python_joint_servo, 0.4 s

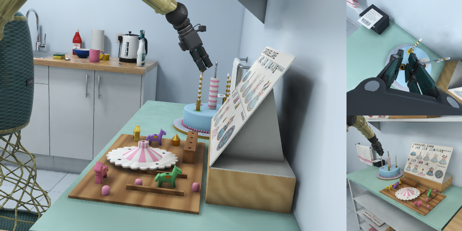R joints 140 7 35 88 -53 -33 38, 908 45 1090, 55 17 -82, 30 -95 0, 15. Torso joints 533. Base. Camera 852 -1409 1244, -4 97 -25, 100 6 8
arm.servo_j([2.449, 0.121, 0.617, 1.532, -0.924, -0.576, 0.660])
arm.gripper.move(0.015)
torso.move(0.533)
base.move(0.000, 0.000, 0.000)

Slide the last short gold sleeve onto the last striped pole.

arm.servo_j([2.418, 0.084, 0.559, 1.572, -0.969, -0.476, 0.729])
arm.gripper.move(0.000)
